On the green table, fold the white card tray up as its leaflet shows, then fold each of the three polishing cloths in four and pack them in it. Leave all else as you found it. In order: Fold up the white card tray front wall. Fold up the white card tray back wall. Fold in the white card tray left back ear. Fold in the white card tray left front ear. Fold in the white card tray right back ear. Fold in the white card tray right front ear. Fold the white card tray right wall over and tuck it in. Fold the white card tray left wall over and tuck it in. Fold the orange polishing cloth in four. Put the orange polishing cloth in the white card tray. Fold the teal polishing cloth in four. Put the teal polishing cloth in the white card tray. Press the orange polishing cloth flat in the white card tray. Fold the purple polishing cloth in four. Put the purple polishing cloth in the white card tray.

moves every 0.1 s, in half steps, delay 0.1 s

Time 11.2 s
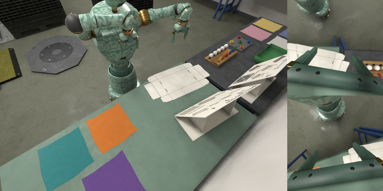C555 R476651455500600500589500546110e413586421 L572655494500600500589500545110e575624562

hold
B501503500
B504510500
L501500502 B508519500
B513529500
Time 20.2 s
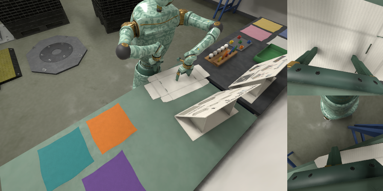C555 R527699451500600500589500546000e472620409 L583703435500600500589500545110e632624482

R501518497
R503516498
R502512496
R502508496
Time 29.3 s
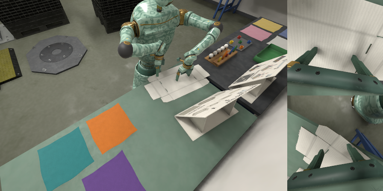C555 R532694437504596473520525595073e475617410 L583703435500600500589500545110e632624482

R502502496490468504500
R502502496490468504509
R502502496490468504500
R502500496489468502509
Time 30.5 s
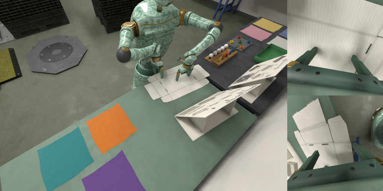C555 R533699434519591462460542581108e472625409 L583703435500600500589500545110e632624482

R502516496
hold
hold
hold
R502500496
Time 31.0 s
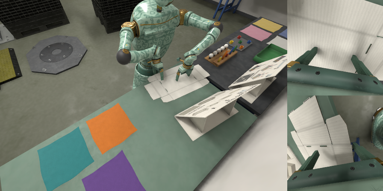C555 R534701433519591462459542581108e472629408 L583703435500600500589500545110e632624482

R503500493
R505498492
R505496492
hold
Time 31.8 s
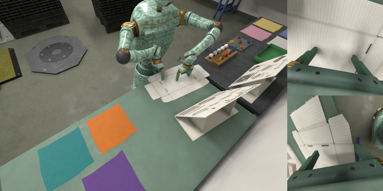C555 R534700432519591462459542581109e471628408 L583703435500600499589500545110e632624482

R504486495
R506486494
R506482494
R506480491
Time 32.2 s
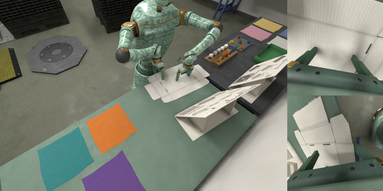C555 R535698431519591462458542581109e471626409 L583703435500600499589500546110e632624482

R506480491
R506486494
hold
hold
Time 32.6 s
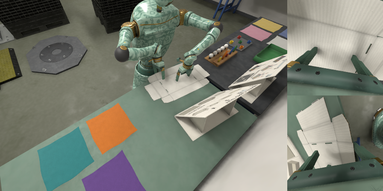C555 R535695430518591462458542581109e470624409 L583703434500600499589500546110e632624482

hold
hold
L500514504
L500520504
L500524504
hold
L500526504
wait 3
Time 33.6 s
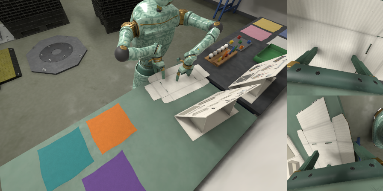C555 R535695430519591462459542581109e470624409 L583703434500600499589500546110e632624482

R505494492
R505492490
R506490487
R508488486
R509484485
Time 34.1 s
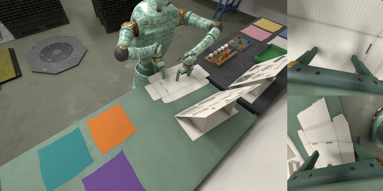C555 R535694430519591463459542581109e469623409 L583703434500600499589500547110e632624482

R511482484 L500528507
R512486481503502501500
R512490478506502501500
R512492478507502503500
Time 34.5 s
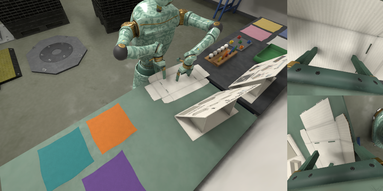C555 R536692428518592464458540582110e468621409 L583703434500600499588500547110e632624482

R512494478509502504500
R512496478509500504500
R512498481509500504500
R509500485
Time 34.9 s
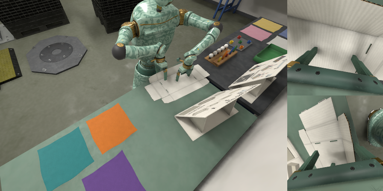C555 R538690425514595472457531584109e467620409 L583703434500600499588500547110e632624482

R505500490500502500500
hold
hold
hold
R508500486504502502500
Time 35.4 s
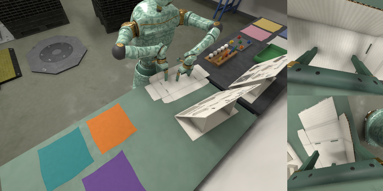C555 R538690424513596475456528586109e467620409 L583703434500600499588500547110e632624482

R510500479511502507500
R512502478514500508500
R510502479516500506500
R510502479516500506500
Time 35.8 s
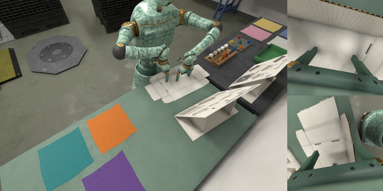C555 R539690422508598482456519587109e467620409 L583703434500600499588500547110e632624482

R512504478517500508500
R510506479518500510500
R510506479514502508500
R512504481508500505500
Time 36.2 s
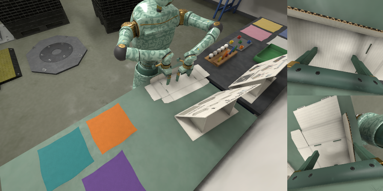C555 R541691418502600496455504589109e470622409 L583703434500600499588500547110e632624482

R512502481
R510502482
R510502482
R508504483
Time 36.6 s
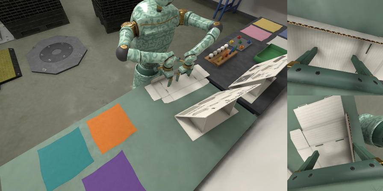C555 R543691415499600501454499589109e472623409 L583703434500600499588500547110e632624482

R506504484
R506504487
hold
hold
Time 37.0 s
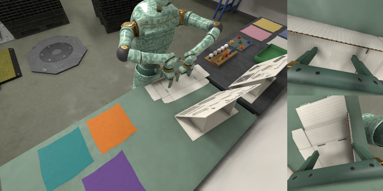C555 R544692413500600501455499589109e473623409 L583703434500600499588500547110e632624482

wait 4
R501500497
R498498501
R498498504
R498498504
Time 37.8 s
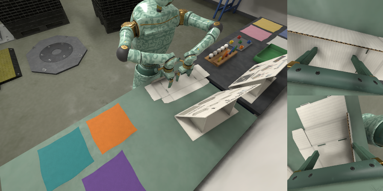C555 R544692413500600500455500589109e472623409 L583703434500600499588500547110e632624482

hold
hold
hold
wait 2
R499502503
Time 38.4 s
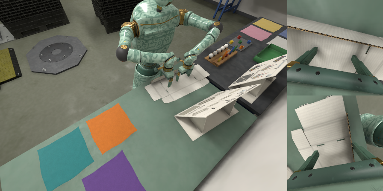C555 R543691414500600500455500589109e472623409 L583703434500600499588500547110e632624482

R495502508500500500494
R492502514
R490504518500500500486
R491506523500498500500
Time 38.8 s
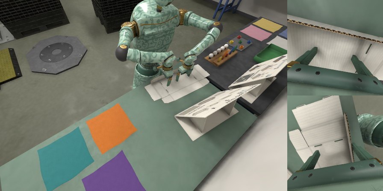C555 R542691417500600500454499589095e471623409 L583703434500600499588500547110e632624482

R490508525498498501477
R491510527
R494512528500498500477
R494514528
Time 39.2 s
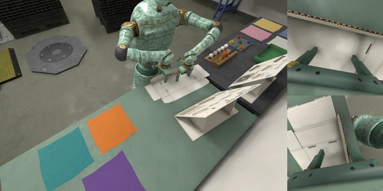C555 R539693423499600500453500588058e470623409 L583703434500600499588500547110e632624482

R494514525500500500484
R496512524
R497510521500498500492
R497510514
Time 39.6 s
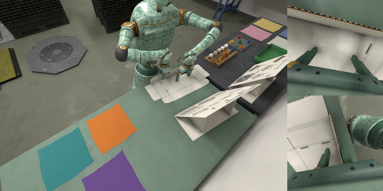C555 R538695429500600500453500588026e470624409 L583703434500600499588500547110e632624482

R499508510
hold
hold
hold
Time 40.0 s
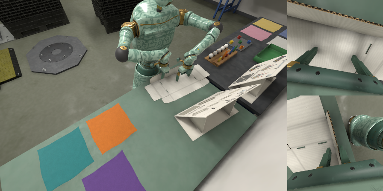C555 R538696431500600500452500588026e471624409 L583703434500600499589500547110e632624482

R504496491
R508488486
R509482485
R508480486
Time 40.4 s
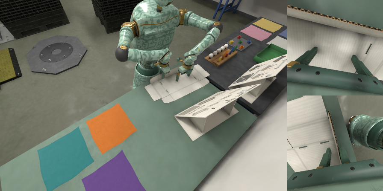C555 R538695429500600500452500588026e471624409 L583703434500600499589500547110e632624482

R508484483
R512488481
R513494480
R512498478
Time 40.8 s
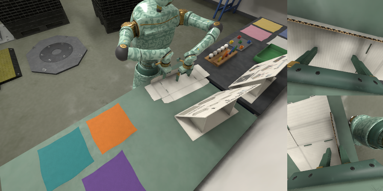C555 R540692426499600500452500588027e471622409 L583703434500600499589500547110e632624482

R511502476
R509506477
R508508483
R506508484
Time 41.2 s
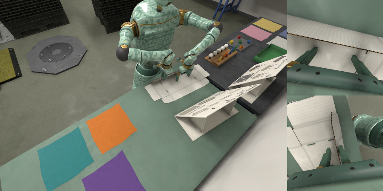C555 R542693423499600501452499588027e472623409 L583703434500600499589500547110e632624482

R506506487
R504506488
R504504491
hold
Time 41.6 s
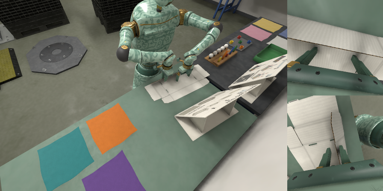C555 R543693421500600501452499588027e473623409 L583703434500600499589500547110e632624482

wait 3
R500500500
R498496504
R495494510
R491494515
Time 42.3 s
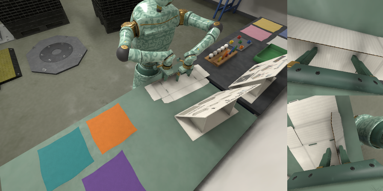C555 R542693422500600500452500588027e473623409 L583703434500600499589500547110e632624482

R490496521
R488502522
R487512527
R486522530
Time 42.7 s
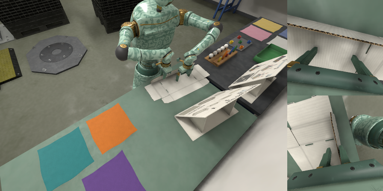C555 R540692426500600500452500588026e471622409 L583703434500600499589500546110e632624482

R491522520
R495518508
R498512501
R500506500
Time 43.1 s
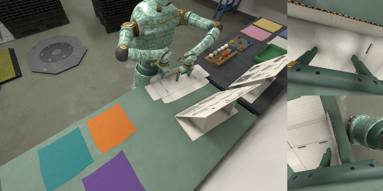C555 R538696431500600500452500588026e471624409 L583703434500600499589500546110e632624482

hold
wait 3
R502502496
hold
hold
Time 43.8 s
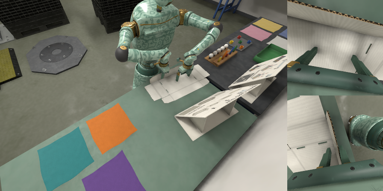C555 R538696431500600500452500588026e471624409 L583703434500600499589500546110e632624482

hold
R502502499500500500534
hold
hold
hold
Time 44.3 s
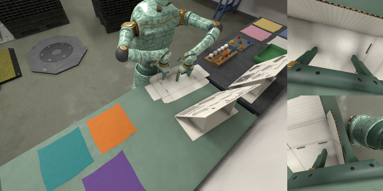C555 R538696431500600500452500588060e471624409 L583703434500600499589500546110e632624482

R502500499500500500540
hold
hold
hold
